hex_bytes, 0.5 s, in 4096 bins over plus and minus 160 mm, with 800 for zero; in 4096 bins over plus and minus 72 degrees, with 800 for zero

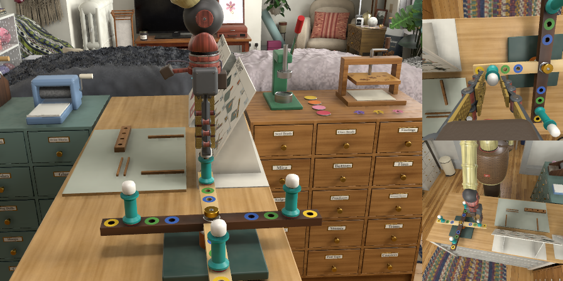R -17 392 982, 0 100 0, 6 0 -100, 31. Base. Camera 574, 0 37 93, 100 1 0

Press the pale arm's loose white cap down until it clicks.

7EC7FC759803809800FF3800800800
